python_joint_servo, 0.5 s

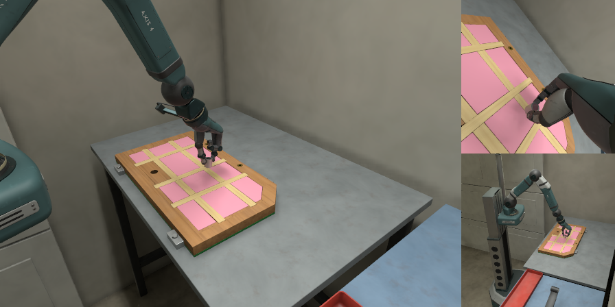R joints 7 38 118 -5 -3, 555 -46 91, -15 -1 -99, 99 -8 -15, 7, tips 15 30 124, 16 62 126, 7 43 67. Torso joints 745. Base. Camera 11 -601 524, 66 58 -48, 64 -77 -5
arm.servo_j([0.120, 0.662, 2.063, -0.081, -0.051])
arm.gripper.move(0.007)
arm.move_thumb(0.015, 0.030, 0.124)
arm.move_index(0.016, 0.062, 0.126)
arm.move_middle(0.007, 0.043, 0.067)
torso.move(0.745)
base.move(0.000, 0.000, 0.000)

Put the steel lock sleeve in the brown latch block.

arm.servo_j([-0.112, 0.595, 2.205, -0.096, -0.048])
arm.gripper.move(0.000)
arm.move_thumb(0.016, 0.037, 0.123)
arm.move_index(0.016, 0.056, 0.123)
